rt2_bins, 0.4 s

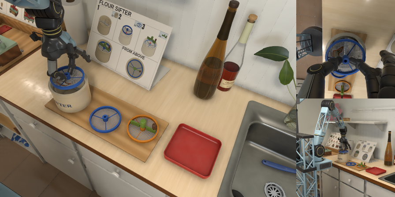R 578 187 173, 0 0 -100, 100 6 0, 17, tips 0 -21 175, 30 106 170, 0 19 178, -30 106 170. Camera 157 -358 770, 59 27 -76, 46 -89 4

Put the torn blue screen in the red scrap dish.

0 131 69 137 128 128 128 250 128 128 128 128 122 131 128 128 128 128 122 131
